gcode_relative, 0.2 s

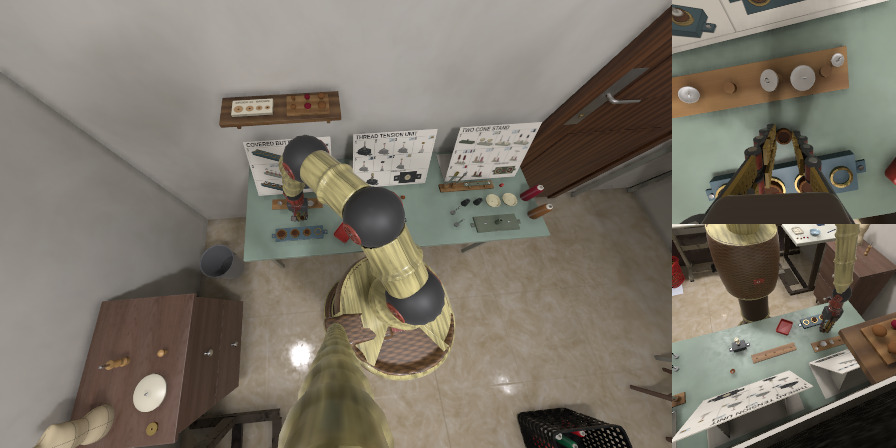R 521 283 28, 0 0 -100, -25 -97 0, 25. Base. Camera 35 187 1127, 35 -6 -93, -17 -99 0

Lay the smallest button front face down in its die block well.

G91 G1 X0.0 Y0.0 Z0.4 A0.0 B0.0 C0.0 S0.0
